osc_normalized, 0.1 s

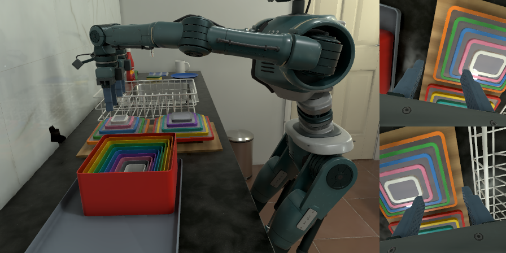R 622 -125 161, 0 -1 -100, 2 -100 1, 58. L 619 62 161, -1 0 -100, 2 -100 0, 57. Base. Camera 393 1017 415, -2 -94 -33, -100 3 -3

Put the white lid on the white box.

[-0.005, -0.019, -0.075, 0.000, 0.000, 0.000, -0.45, 0.001, -0.019, -0.075, 0.000, 0.000, 0.000, -0.59, 0.000, 0.000, 0.000]
